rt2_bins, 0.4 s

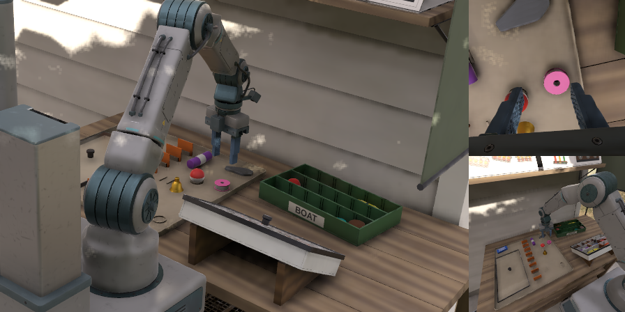R 608 157 89, 0 0 -100, -15 -99 0, 52. Base. Camera -867 -867 895, 76 51 -41, 58 -81 7

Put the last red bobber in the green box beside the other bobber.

0 106 166 123 128 128 128 133 128 128 128
